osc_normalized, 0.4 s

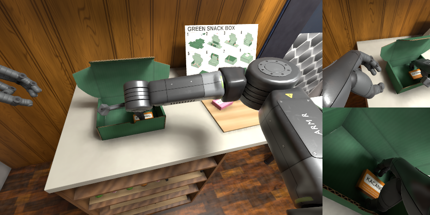R 552 -62 19, 0 -20 -98, 100 1 0, 68, tips 16 7 124, 24 92 125, 7 86 125, -10 41 63, -22 40 56. L 497 215 215, 0 -64 -76, -100 -1 0, 26, tips 15 -26 124, 24 -68 126, 6 -67 126, -10 -40 66, -21 -39 60. Base. Head -14 34. Camera 163 -20 445, 69 -20 -69, -24 -97 4

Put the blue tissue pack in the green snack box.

[-0.006, -0.018, 0.386, 0.006, -0.001, -0.021, -0.36, 0.000, 0.000, 0.000, 0.000, -0.036, 0.007, 0.000, 0.000, 0.000, 0.000, -0.007, 0.008, -0.001, 0.000, 0.009, 0.000, 0.000, 0.000, 0.000, 0.000, 0.000, 0.46, 0.000, 0.000, 0.000, 0.000, 0.000, 0.000, 0.000, 0.000, 0.000, 0.000, 0.000, 0.000, 0.000, 0.000, 0.000, 0.000, 0.000, 0.000, 0.000, 0.000]
